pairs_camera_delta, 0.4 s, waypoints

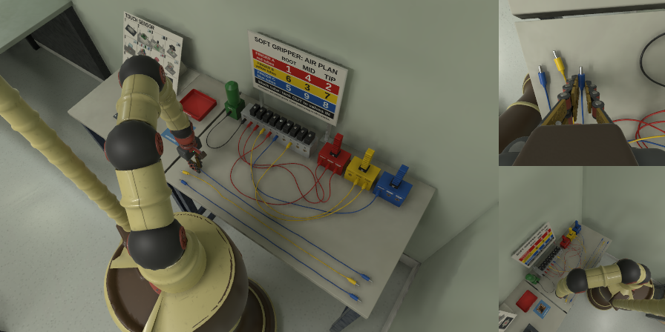R -228 2 1498, 8 52 85, 61 -70 37, 12. Base. Camera 2135, -9 -52 -85

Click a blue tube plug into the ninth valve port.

position x=+46 y=-51 z=-18 rotation rx=+1.8 ry=+12.4 rz=+19.8 grip=-12
